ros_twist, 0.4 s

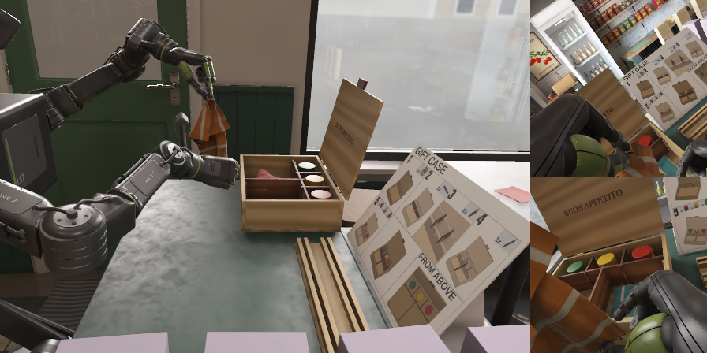R 553 86 949, 11 84 -53, 99 -14 0, 13, tips 15 28 124, 15 68 125, 6 43 74, -10 40 66, -21 39 59. L 507 125 1148, 38 -19 -90, -88 23 -42, 0, tips 13 -42 124, 18 -55 127, 6 -45 63, -10 -43 56, -22 -42 51. Base. Camera 573 -899 1347, 8 92 -38, 100 -7 4

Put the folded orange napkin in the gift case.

right_twist: {linear: {x: 0.000, y: 0.000, z: 0.000}, angular: {x: 0.00, y: 0.00, z: 0.00}}
right_gripper: {position: 0.004}
right_thumb: {thumb_x: 0.000, thumb_y: 0.012, thumb_z: 0.000}
right_index: {index_x: 0.001, index_y: -0.011, index_z: 0.000}
right_middle: {middle_x: 0.000, middle_y: 0.000, middle_z: 0.000}
right_ring: {ring_x: 0.000, ring_y: 0.000, ring_z: 0.000}
right_little: {little_x: 0.000, little_y: 0.000, little_z: 0.000}
left_twist: {linear: {x: 0.000, y: 0.000, z: 0.000}, angular: {x: 0.00, y: 0.00, z: 0.00}}
left_gripper: {position: 0.000}
left_thumb: {thumb_x: 0.000, thumb_y: 0.000, thumb_z: 0.000}
left_index: {index_x: 0.000, index_y: 0.000, index_z: 0.000}
left_middle: {middle_x: 0.000, middle_y: 0.000, middle_z: 0.000}
left_ring: {ring_x: 0.000, ring_y: 0.000, ring_z: 0.000}
left_little: {little_x: 0.000, little_y: 0.000, little_z: 0.000}
cmd_vel: {linear: {x: 0.000, y: 0.000}, angular: {z: 0.000}}
